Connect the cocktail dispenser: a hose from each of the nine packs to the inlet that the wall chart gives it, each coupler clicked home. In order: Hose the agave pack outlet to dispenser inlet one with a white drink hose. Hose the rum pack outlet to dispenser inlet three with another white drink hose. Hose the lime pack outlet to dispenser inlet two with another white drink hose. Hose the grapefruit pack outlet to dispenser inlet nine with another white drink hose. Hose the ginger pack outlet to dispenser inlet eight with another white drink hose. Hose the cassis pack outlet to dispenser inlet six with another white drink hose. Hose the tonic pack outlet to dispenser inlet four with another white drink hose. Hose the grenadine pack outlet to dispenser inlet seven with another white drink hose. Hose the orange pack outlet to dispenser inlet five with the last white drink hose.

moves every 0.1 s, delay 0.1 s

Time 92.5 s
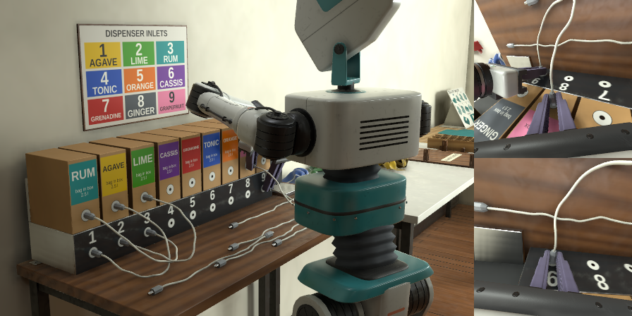C512 R526641771465592518440493420015e616561728 L511614751496579561448551431016e476544647

L483500512
R499502501500500500500 L499502501500500500500
hold
hold
hold
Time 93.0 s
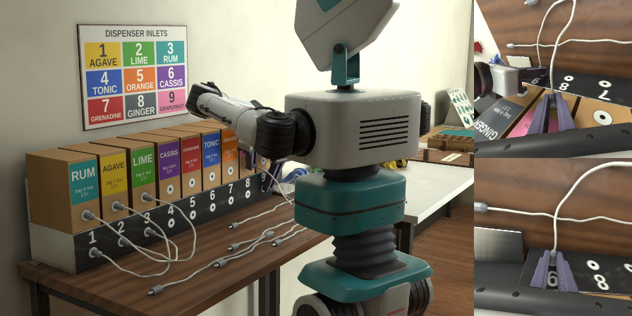C512 R526641771465592518440493420015e616561728 L511614751496579561448551431016e476544647

L498502502
hold
hold
R500502501 L500502501
R502502499 L502502499
L503502498
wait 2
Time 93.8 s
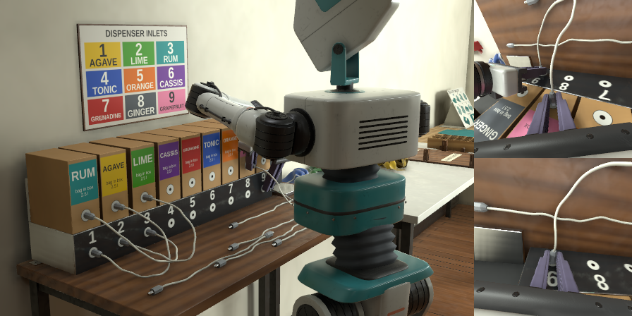C512 R526641771465592519440493420015e617561728 L511614751496579562448551431016e476544647

hold
L500500500500500500500
hold
hold
hold
R503502498499500499514 L501500500500500500514
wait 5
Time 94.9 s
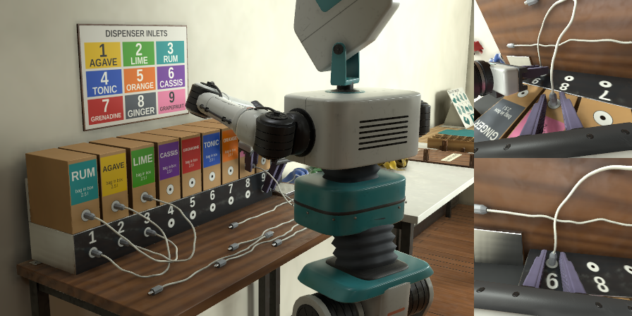C512 R527641770465592518440493420029e617561728 L511614751496579562448551431030e476544647

R501495500 L500499498
R505486498 L502496495499500500500
R511474495 L503492491
R516462493500501500500 L504488487
R519455491 L502485483499499500500
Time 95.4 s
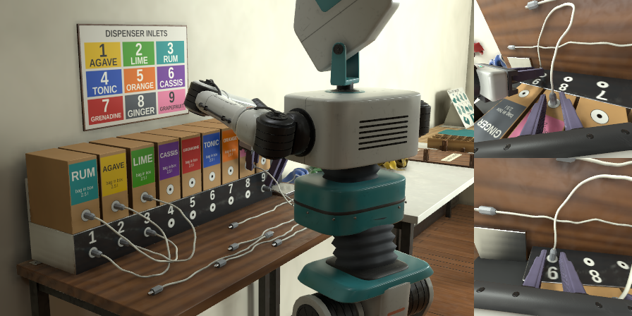C512 R530633769465592518440493420029e621558728 L512612748496579561448551431030e475543646

R521452491500502500500 L501484480499497500500
R522452492500504500500 L502484477499495500500
R525453493500506499500 L501485472498493501500
R526460495500509499500 L501487465497491502500
R524472498500513499500e516485494 L501491459495487502500
